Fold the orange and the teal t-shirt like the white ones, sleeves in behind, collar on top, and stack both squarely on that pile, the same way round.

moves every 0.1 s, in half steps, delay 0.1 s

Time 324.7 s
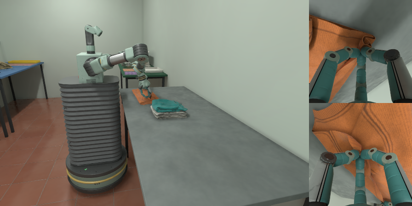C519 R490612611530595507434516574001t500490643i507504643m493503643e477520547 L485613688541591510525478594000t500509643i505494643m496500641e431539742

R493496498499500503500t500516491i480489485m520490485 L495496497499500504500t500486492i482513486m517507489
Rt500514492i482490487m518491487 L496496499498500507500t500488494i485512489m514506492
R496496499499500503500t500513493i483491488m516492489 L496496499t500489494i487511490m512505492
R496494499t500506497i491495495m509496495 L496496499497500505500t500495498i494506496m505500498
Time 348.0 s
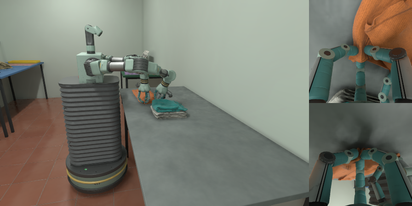C519 R507614597464589529410474467004t500488644i507504643m491504643e477539536 L483617591500600501528499596012t500516643i512494642m489494642e458544656

Lt500503501i504497502m496497502
Lt500506502i507496502m493496502
Lt500507502i507496503m493496502
Lt500507503i507496503
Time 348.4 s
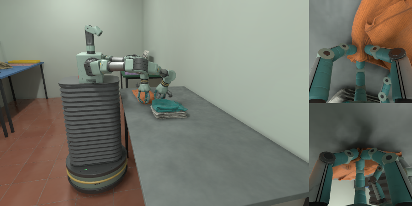C519 R507614597464589529409474467004t500488644i507504643m491504643e477539536 L483616591500600500528500596020t500518644i515491644m485491645e458544656

Lt500506502i506497503m497498501
Lt500501501i501500501m502501500
Lt500496498i494503498m508504497
Lt500491496i489506495m513507494
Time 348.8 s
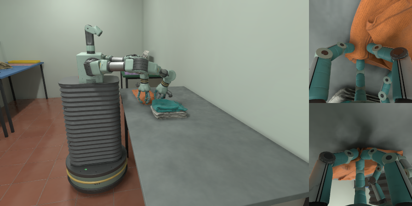C519 R507614597464589529409474467004t500488644i507504643m491504643e477539536 L483616591500600500528500596029t500522646i518489646m480488646e458544656

Lt500490496i489507494m512507494
Lt500489496i487508493m513508493
Lt500490496i488507494m511507494
Lt500487494i483509490m516509490
